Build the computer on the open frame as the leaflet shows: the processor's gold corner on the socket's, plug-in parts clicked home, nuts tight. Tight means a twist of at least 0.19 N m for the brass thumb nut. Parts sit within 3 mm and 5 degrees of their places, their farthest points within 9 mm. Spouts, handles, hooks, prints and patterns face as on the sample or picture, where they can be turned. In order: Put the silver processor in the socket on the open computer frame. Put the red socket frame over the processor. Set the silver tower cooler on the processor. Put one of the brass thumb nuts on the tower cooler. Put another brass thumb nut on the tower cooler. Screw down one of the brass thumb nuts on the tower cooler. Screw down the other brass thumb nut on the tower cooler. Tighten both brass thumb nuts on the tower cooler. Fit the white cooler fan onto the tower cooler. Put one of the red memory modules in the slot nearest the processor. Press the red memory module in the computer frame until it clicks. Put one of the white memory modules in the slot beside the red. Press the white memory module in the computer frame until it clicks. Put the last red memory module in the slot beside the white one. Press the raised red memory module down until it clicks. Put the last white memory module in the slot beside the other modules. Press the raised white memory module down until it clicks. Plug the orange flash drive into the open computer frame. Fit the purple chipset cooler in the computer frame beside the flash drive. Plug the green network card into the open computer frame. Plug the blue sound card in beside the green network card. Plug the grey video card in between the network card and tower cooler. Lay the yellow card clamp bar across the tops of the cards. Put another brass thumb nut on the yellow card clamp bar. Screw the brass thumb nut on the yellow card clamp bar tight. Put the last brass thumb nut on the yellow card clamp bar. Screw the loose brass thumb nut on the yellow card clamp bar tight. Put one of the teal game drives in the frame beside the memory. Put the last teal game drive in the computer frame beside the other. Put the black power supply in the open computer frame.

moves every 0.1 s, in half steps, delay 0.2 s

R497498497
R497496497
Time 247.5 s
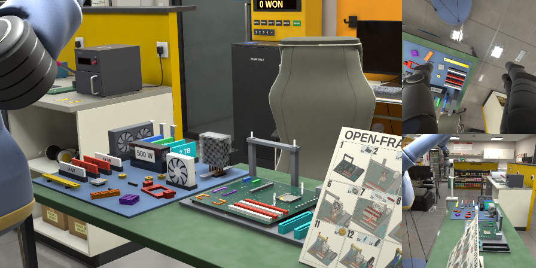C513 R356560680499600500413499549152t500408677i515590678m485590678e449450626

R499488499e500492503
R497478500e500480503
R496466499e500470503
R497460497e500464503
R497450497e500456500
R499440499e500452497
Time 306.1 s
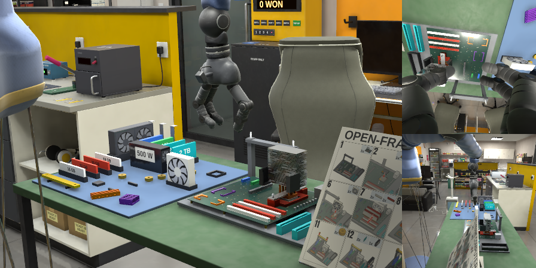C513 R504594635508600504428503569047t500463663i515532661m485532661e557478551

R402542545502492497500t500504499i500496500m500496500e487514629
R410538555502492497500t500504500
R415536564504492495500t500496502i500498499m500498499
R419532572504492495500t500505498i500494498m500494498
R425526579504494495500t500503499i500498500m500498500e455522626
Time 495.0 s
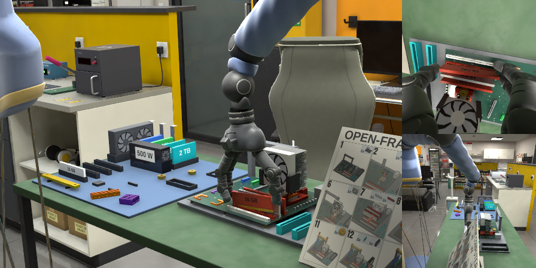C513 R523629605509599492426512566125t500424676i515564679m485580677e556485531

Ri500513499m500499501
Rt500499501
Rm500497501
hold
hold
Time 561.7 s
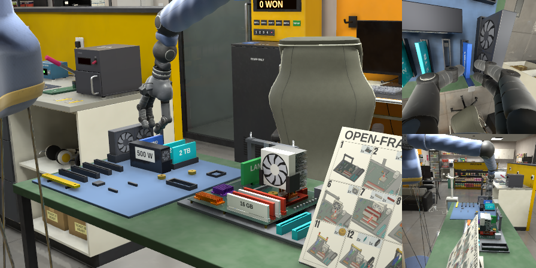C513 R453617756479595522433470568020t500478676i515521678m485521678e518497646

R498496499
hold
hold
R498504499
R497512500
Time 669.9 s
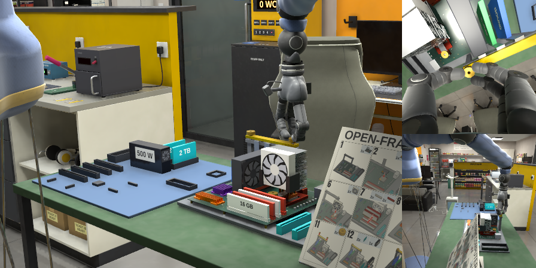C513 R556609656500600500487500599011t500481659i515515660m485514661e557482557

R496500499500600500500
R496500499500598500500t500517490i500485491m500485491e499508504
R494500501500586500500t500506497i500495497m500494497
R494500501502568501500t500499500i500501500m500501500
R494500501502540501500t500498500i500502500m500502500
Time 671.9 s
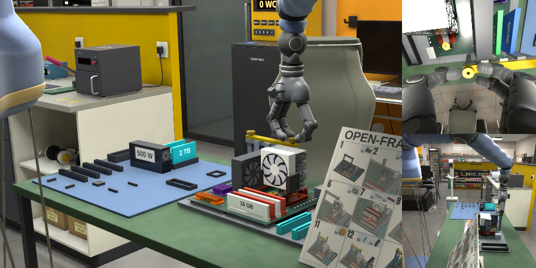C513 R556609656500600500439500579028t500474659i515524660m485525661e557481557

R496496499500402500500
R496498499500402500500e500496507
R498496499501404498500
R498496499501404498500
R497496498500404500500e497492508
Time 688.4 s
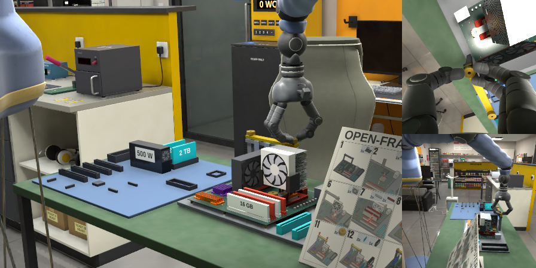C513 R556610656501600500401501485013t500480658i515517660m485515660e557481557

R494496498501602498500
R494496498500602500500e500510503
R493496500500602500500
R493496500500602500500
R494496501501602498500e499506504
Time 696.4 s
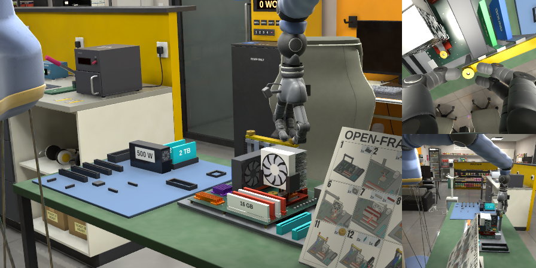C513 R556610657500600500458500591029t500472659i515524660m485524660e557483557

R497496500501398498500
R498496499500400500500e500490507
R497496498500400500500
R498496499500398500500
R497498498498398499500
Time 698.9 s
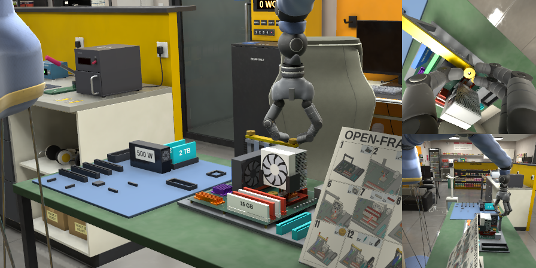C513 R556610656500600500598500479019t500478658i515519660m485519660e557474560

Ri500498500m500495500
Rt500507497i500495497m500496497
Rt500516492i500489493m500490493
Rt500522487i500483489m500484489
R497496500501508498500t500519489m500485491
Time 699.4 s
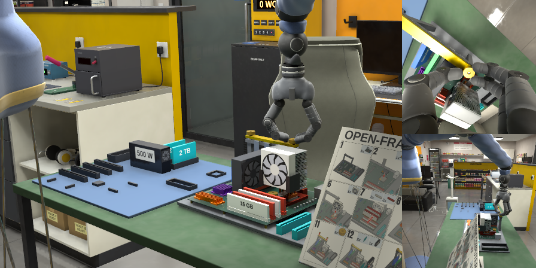C513 R556610656500600500598500478015t500478658i515516661m485514660e557474560

R497496500501530498500t500517491i500483491m500486492
R497496500500556500500m500485492e500504503
R497498500500580500500t500519489i500481489m500483491
R497498500500596500500t500522487i500479487m500481489
R498498499500602500500e500512500
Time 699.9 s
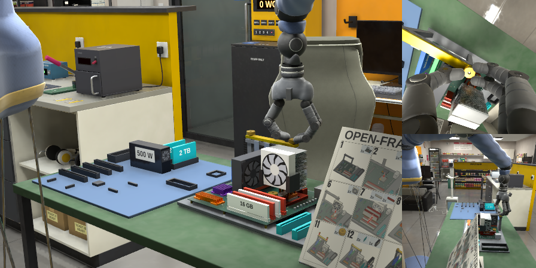C513 R556610656500600500588500452013t500480658i515516661m485515660e557474560

R498498499500602500500i500478486m500480488
R497498498501602498500
R497498498501600498500e498510499
R497498498500600500500
R496498499500602500500
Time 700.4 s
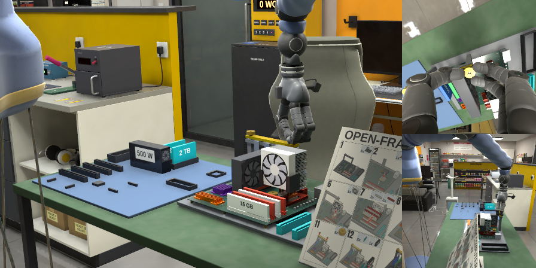C513 R556610657501600500515500401012t500480658i515516661m485515660e557477559

R496498499500602500500
R497498498501602498500e500510497
R497498498501602498500
R494498498500602500500
R494498498500602500500e500510503
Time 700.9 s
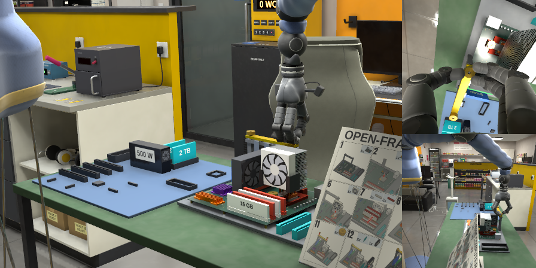C513 R556610657501600500438500422012t500480658i515516661m485515660e557479558

R496498499500602500500
R494498498500600500500
R494498498500600500500e500508503
R494498498500602500500
R494498498500602500500
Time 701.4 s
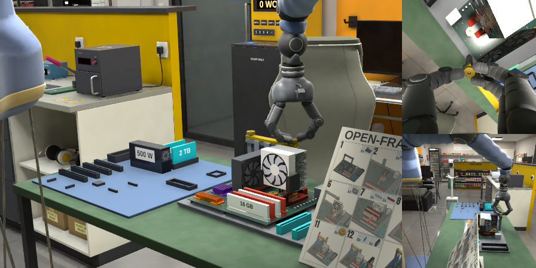C513 R556610656500600500401500512012t500480658i515516661m485514660e557481557

R494498498500602500500e500512503
R494498501501602498500
R494498501501602498500
R497498500500602500500e500506507
R497498500500600500500
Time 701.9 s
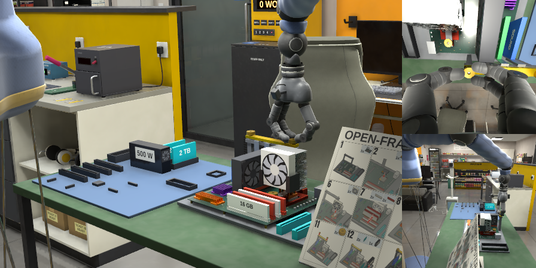C513 R556610656501600500449500586011t500480658i515513661m485515661e557484556

R497498500500586500500
R497498500500566500500
R499500502502536501500i500483487m500477486
R499500502502514501500
hold
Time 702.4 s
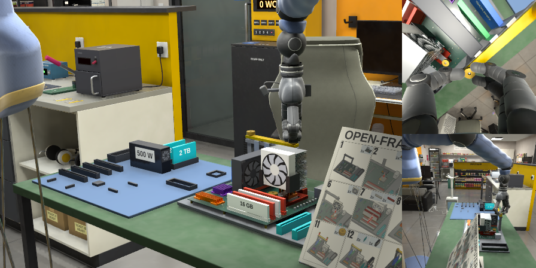C513 R555610656501600499515500599011t500481657i515511661m485517662e557485556

R499500502500502500500
Rt500515492i500490492m500483491
Rt500504498i500498498m500496498
Rt500499500i500501500m500501500
Rt500497500i500503500m500503500
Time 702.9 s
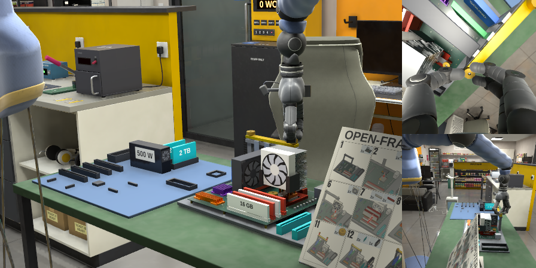C513 R555610656500600500521500598011t500481657i515511661m485518662e557485556

R500500500t500496500i500505500m500504500
Rt500494501i500509501m500506500
Rt500492502i500515500m500506499
Rm500504499
Rt500499501i500506500
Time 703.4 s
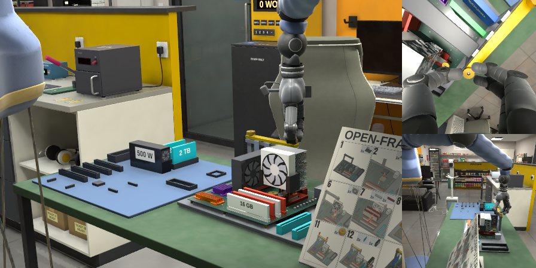C513 R556610657500600500522500598022t500475658i515517660m485522661e557485556

Rt500503500i500501500
R497496500500492500500i500499500
R497496500500470500500m500499500
R498496499500444500500e500496507
R497496498500422500500
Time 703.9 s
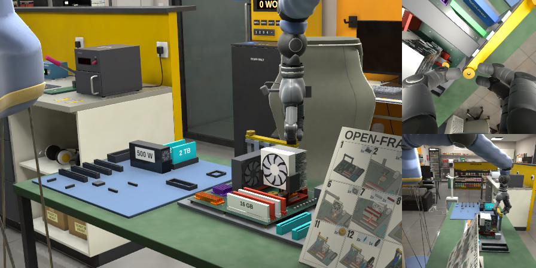C513 R556610657500600500517500599029t500474659i515525660m485525661e557485556

R497496498500408500500
R497498498500416500500e501498506
R498496499501430498500t500503500i500497500m500496500
R498496499501458498500t500504500i500495500m500495500
Rt500504500i500495500m500494500
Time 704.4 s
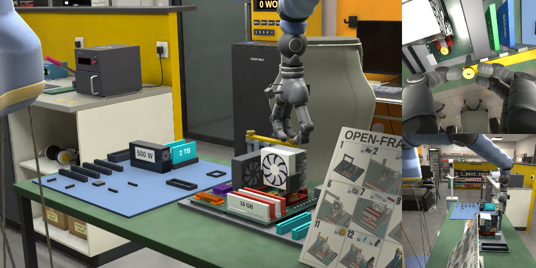C513 R556610656500600500450500586028t500474659i515525660m485524660e557483557

R496498499t500504500i500495500m500494500
Rt500498500i500495500m500494500
Ri500495500m500494500
Ri500495500m500494500
Ri500495500m500499500
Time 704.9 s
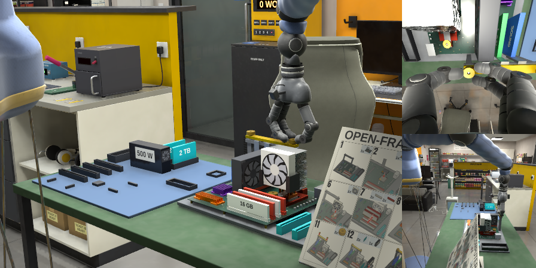C513 R556610656501600500439500579017t500477659i515517660m485515661e557483556

Ri500495500m500500499
Ri500495500
Rt500506498i500498498m500496498
Rt500514494i500492495m500489495
Rt500520489i500486491m500483491
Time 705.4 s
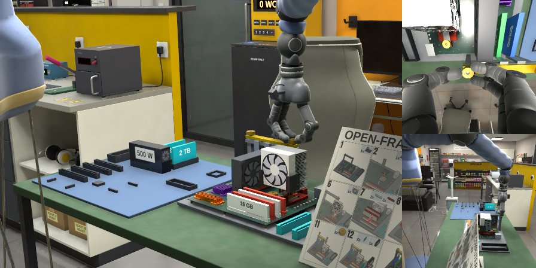C513 R556610657501600500439500579014t500476659i515512661m485514660e557483557

Rt500518490
R498498499500502500500t500519489i500485490m500481490
R498498499500522500500t500521487i500483488m500480488
R498498499500548500500t500522487i500482488m500479488
R498498499498574499500m500478487e498502509
R498498499500594500500
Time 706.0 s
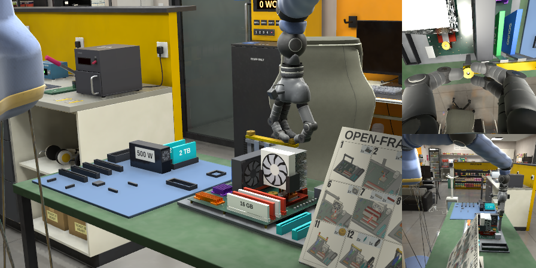C513 R556610656500600501452500588012t500478658i515511660m485515661e557484556

R500500500500592500500t500522486i500488491m500476485
R500500500499580502500i500493496m500475484
R502500501499554502500
R502500501500526500500t500519488i500496496m500472482
hold
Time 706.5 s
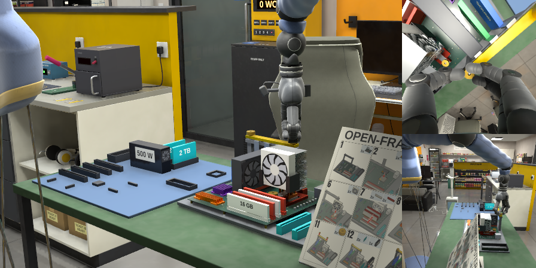C513 R555610656500600500518500598007t500481657i515502656m485518662e557485556

Ri500498497
Rt500519490i500498498m500474484
Rt500509495i500499499m500486493
Rt500499500i500501500m500499500
Rt500498500i500502500m500501500
Rt500497500i500504500m500503500
Rt500496500i500506501m500505500
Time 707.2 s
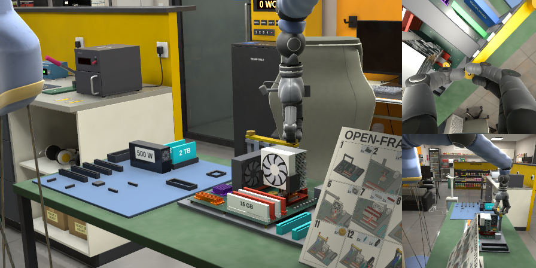C513 R555610656501600500520500598007t500480657i515501656m485517662e557485556

Rt500491501i500519503m500508499
Ri500526505m500506498
Rt500498501i500529506m500503498
Rt500502501i500519505m500500499
Ri500503502
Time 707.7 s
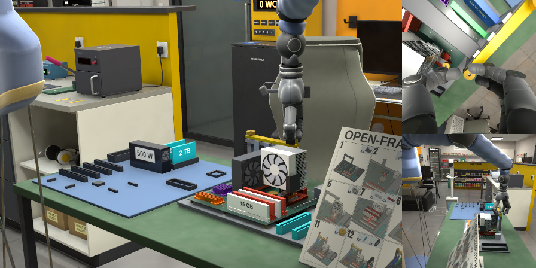C513 R556610656501600500521500598028t500471657i515519657m485525661e557485556

Ri500496501
Ri500494500
R494478501
R492452504500498500500
R471442519500492500500
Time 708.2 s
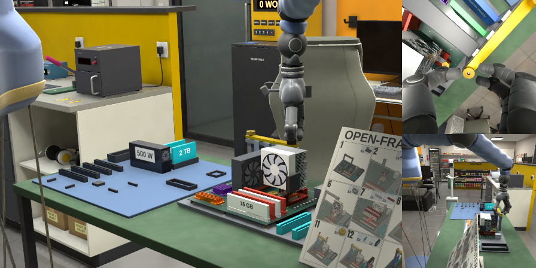C513 R556610656500600500521500598029t500474658i515526660m485525660e557485556

R443450540500486500500i500499500m500499500
R421470561497480500500t500504500i500495500m500494500
R410488568497476500500e492500588
R409504570497476500500t500504500i500495500m500494500e488502593
R410510568497474500500t500503500e484494595
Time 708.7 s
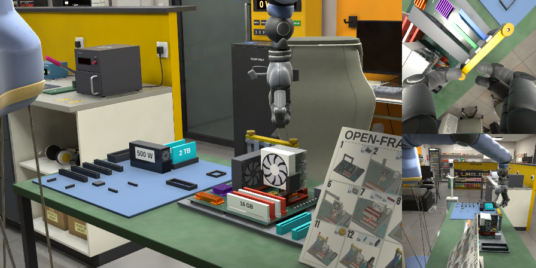C513 R544599666500600500510500599024t500475658i515522660m485522661e556483567

R409512567499472502500t500503500i500498500e481488597
R411512566500472500500t500499500e477492599
R411514566498472499500t500504498i500495498m500496498e471504600
R411518566497470500500t500500499i500499500m500500499e467516600
R412518572499470502500t500505498i500497498m500497498e463518597
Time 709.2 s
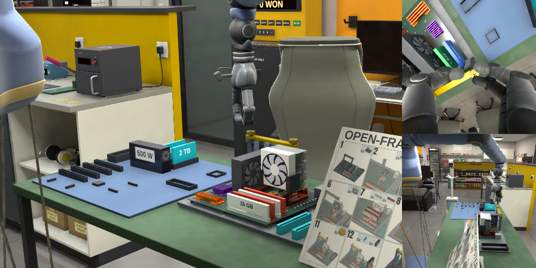C513 R523602683500600498488502599016t500479659i515518660m485518660e552481588

R417524573498470499500t500500501i500502501m500502501e458516598
R418528571498470499500e453518597
R418524571500470500500e449516596
R416526570500470500500
R418526571501472498500
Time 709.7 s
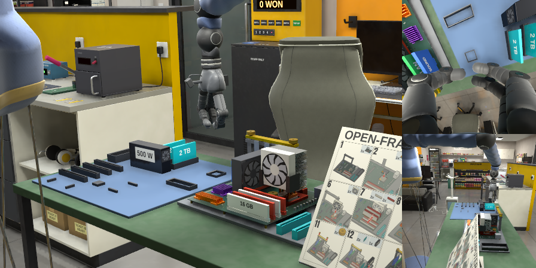C513 R499610704502600495459505591013t500481658i515517660m485517660e539485620

R419528570501474498500
R416528570500476500500e431520591
R421526566500478500500
R428524561501480498500
R438520551503486500500
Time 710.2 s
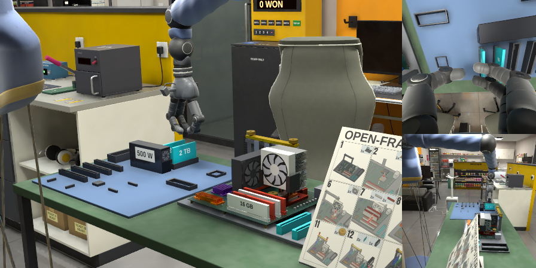C513 R478618723503600495439506579014t500481658i515517660m485517660e522489643

R450514540503490500500
R469508525
R486502509500498500500
hold
hold
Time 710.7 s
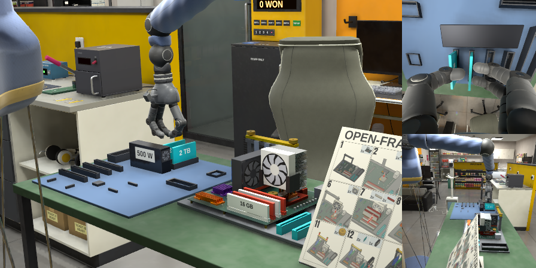C513 R466623734504600496431506572014t500481658i515517660m485517660e513493652

R497500498
R496510499501498498500
R496520499
R497520500
R498514499
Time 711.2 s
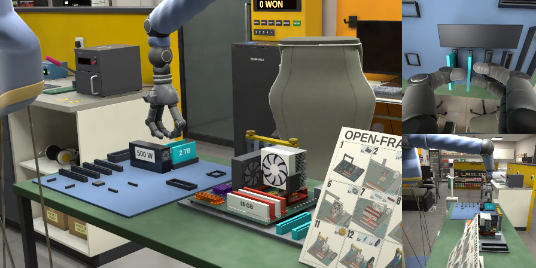C513 R466625734504600496430506571014t500481658i515517660m485517660e512494653

R498508499
R500504497
R498500499
Rt500504500i500496500m500496500
Rt500505500i500495500m500495500
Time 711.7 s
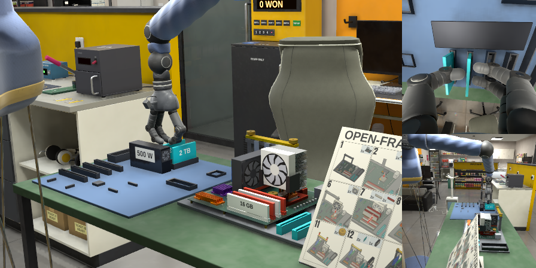C513 R466628734504600496430506571014t500481658i515517660m485517660e511496653

R497498498t500505500i500495500m500495500
Rt500504500i500495500m500495500e495500504
Rt500503500i500495500m500495500
Rt500503500i500495500m500495500
Rt500501500i500496500m500496500
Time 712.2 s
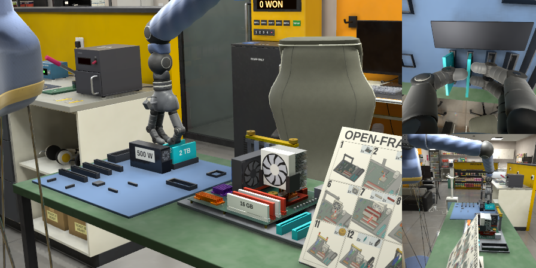C513 R466628734504600496430506571003t500486658i515512660m485512660e511496653

R498492499t500501499i500499499m500499499
R498486499t500504497i500498498m500497498
R498478499t500506496i500497497m500497497
R497470498t500506496m500496497
R497462498t500507496i500495498m500495497
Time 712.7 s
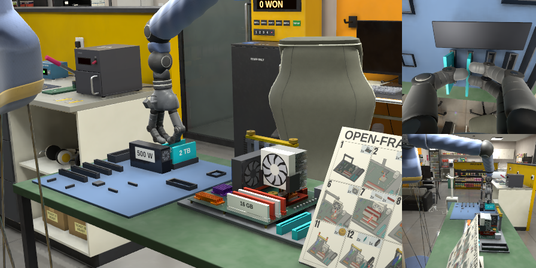C513 R466627734504600496430506571000t500487659i515509660m485509660e511494653

R497458498
R497472500
hold
R497498498
hold
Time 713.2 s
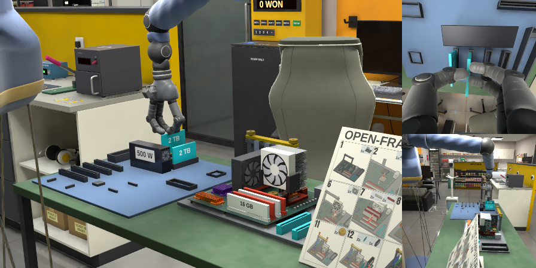C513 R466619734504600496430506571000t500487659i515509660m485509660e513491652

R497492498
R498468496e502482501
R499438492e505446504
R501412478
R504404461
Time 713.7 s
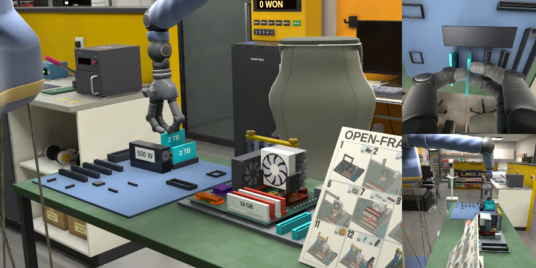C513 R466616734504600496430506571000t500487659i515509660m485509660e514485652

R510414433e529402467
R511440411497502500500e536416457
R513466398496502502500e547458443
R516494387
R516508387496500502500
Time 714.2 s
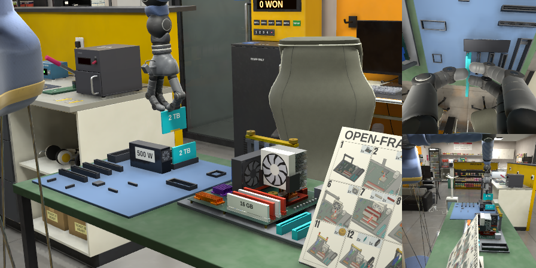C513 R468597721505600497430506572000t500487659i515509660m485509660e521468644

R515516389495500504500
R513518388e545516432
R511514387496500502500e546514427
R510510386496500502500e546508424
R510508386495502504500
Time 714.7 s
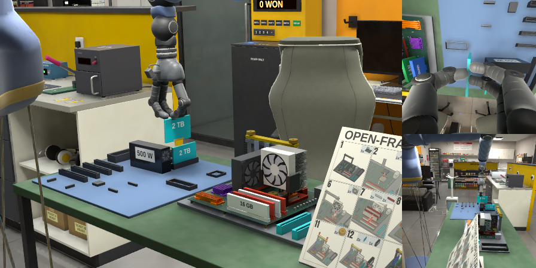C513 R473600689503600494431506572000t500487659i515509660m485509660e538470621

R510506388495502504500
R511504387
R511500387496500502500e535508412
R507498386495500504500e531506411
R507494389e530506405
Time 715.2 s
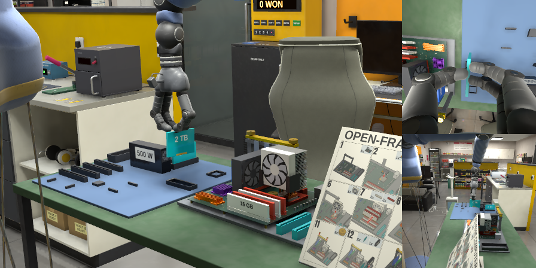C513 R476602659500600491431506572000t500487659i515509660m485509660e549472599

R513492388496500502500e530506395
R521492391496502502500
R529496393496502502500
R543496398496500502500
R557496403496500502500
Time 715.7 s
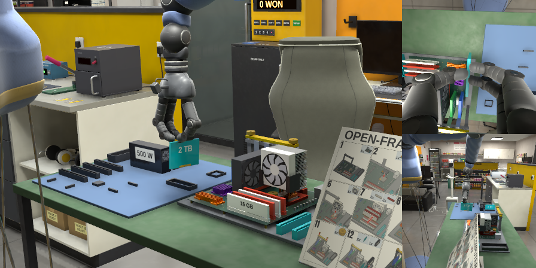C513 R480601630498599489431506573000t500487659i515509660m485509660e556474571

R568498414496500502500
R578498421496500502500
R586500434
R593500444
R599502454
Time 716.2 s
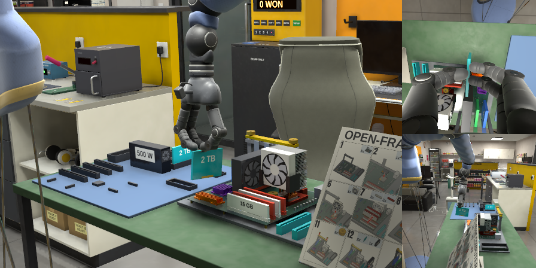C513 R498601607495599487431506572000t500487659i515509660m485509660e556478532

R602504459
R601510460
R600516462500502497500
R589526466
R576534471500500497500
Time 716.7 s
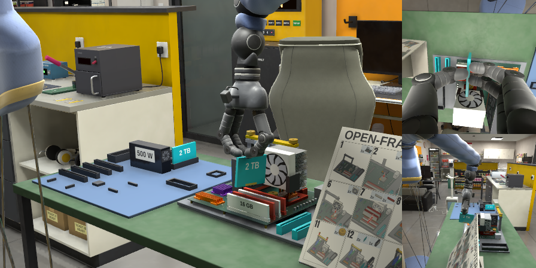C513 R525604595494599486431506572000t500487659i515509660m485509660e551481508

R549540481
R527540490
R508524496t500507495m500496498
hold
hold
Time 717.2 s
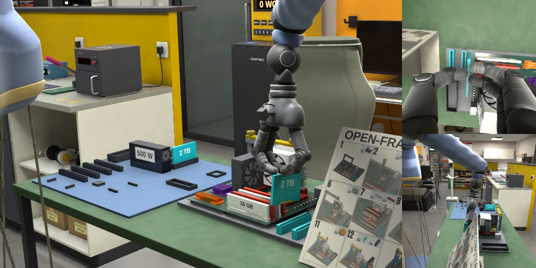C513 R540614589495599485432507573000t500487659i515509660m485509660e550482506

hold
R505504486503500502500
R514512478505502504500
R513514475505502504500
R509510482
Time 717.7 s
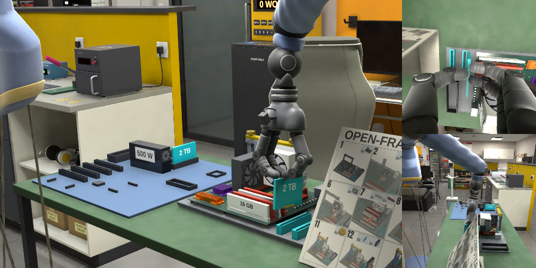C513 R540615588495599486432506573000t500487659i515510661m485510660e550482504

R504508491502500501500
R500508500
R498508503
R499504502
R502502501
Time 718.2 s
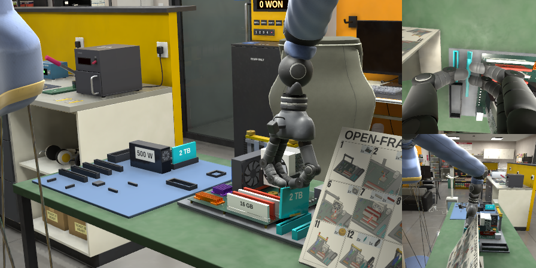C513 R543619585492599489432503573000t500487659i515510661m485510661e548482501

R502502501
hold
hold
hold
R495502496505502496500
